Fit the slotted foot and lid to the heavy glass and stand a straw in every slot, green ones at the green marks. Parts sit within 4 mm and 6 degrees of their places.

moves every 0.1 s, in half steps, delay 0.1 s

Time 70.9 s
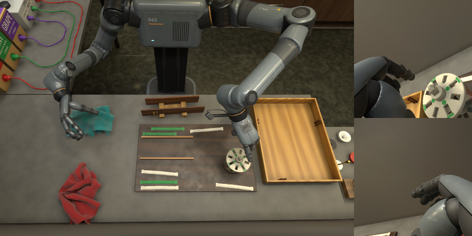C566 R415689330580547463476468408096t517487622i529606623m506607625r482607621e402717447 L563691308524597491458519589071t517513622i529395624m506456575r487459567e604629395

L512520531497466517500
L510522532499468516500
L512524534497468514500
L512524534497466514500
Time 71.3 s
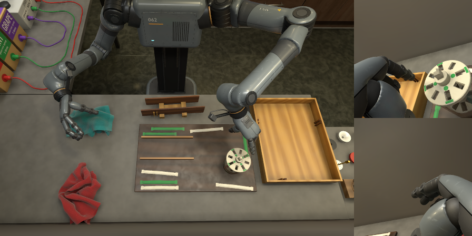C566 R415689330580547463476468408096t517487622i529606623m506607625r482607621e402717447 L565696315513599494433513573071t517513622i529395624m506456575r487459567e605630397

L510524532497466514500
L510526532499466516500
L510526532499466516500
L510526530497466514500
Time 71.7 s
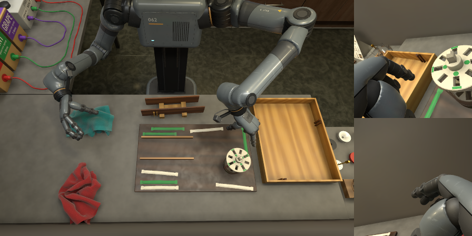C566 R415689330580547463476468408096t517487622i529606623m506607625r482607621e402717447 L567701323503600494415506553071t517513622i529395624m506456575r487459567e607632398

L509528528499466513500
L508528530499466513500
L508526527497466514500
L508524527497466514500
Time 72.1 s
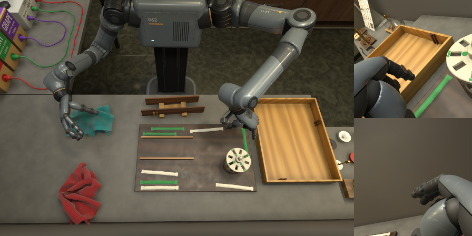C566 R415689330580547463476468408096t517487622i529606623m506607625r482607621e402717447 L569707329495600492405497530071t517513622i529395624m506456575r487459567e609634400

L507524524497466514500
L506526523497466514500
L505524521499466513500
L505522518499470513500e503500506
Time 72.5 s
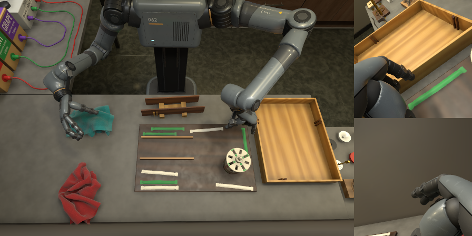C566 R415689330580547463476468408096t517487622i529606623m506607625r482607621e402717447 L570713334486598487401487505071t517513622i529395624m506456575r487459567e610636401

L503516514499476510500
L503510511499482507500
L502508507499488504500
L500504503500494503500
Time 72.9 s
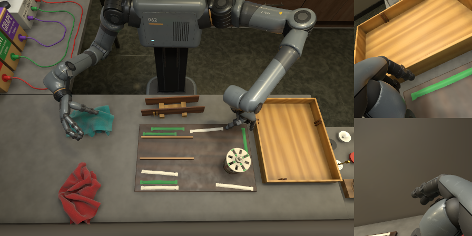C566 R415689330580547463476468408096t517487622i529606623m506607625r482607621e402717447 L570716337482597484403479486071t517513622i529395624m506456575r487459567e611636402

hold
hold
L491498497497504500500t500496501i500502501
L479498493497510500500t500490502i499508501
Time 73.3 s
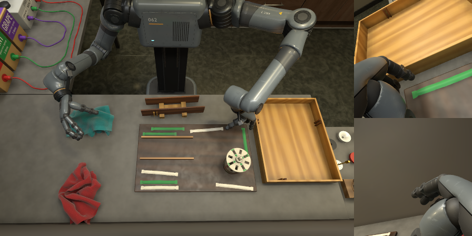C566 R415689330580547463476468408096t517487622i529606623m506607625r482607621e402717447 L570717337481597483404478484071t517513622i529395624m506456575r487459567e611637403

L463496486496518501500t500486501i499511501
L447492480494524503500t500488501i499512500
L433490474492530503500i499511494
L429488470492536503500i499512489
